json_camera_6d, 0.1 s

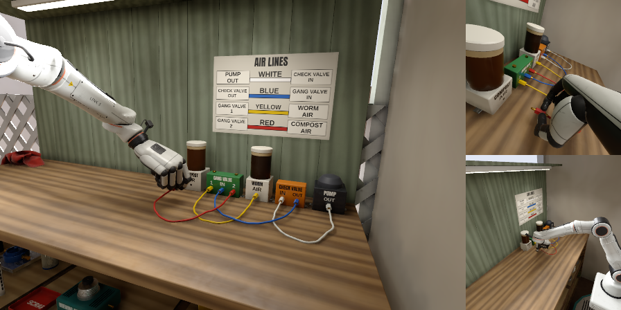R -203 122 853, 6 90 44, 94 9 -32, 0, tips 26 50 155, 27 78 158, 10 65 87, -15 62 78, -32 60 71. Base. Camera 329, 4 -98 -19
{"arm": {"position": [-0.203, 0.122, 0.853], "rotation": [0.325, -0.434, 0.840, 0.944, 0.091, -0.318], "gripper": 0.000, "thumb": [0.026, 0.050, 0.155], "index": [0.027, 0.078, 0.158], "middle": [0.010, 0.065, 0.087], "ring": [-0.015, 0.062, 0.078], "little": [-0.032, 0.060, 0.071]}, "base": [0.000, 0.000, 0.000]}

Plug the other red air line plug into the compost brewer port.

{"arm": {"position": [-0.203, 0.122, 0.853], "rotation": [0.325, -0.434, 0.840, 0.944, 0.091, -0.318], "gripper": 0.000, "thumb": [0.027, 0.062, 0.150], "index": [0.029, 0.067, 0.151], "middle": [0.010, 0.064, 0.088], "ring": [-0.015, 0.062, 0.079], "little": [-0.031, 0.060, 0.071]}, "base": [0.000, 0.000, 0.000]}
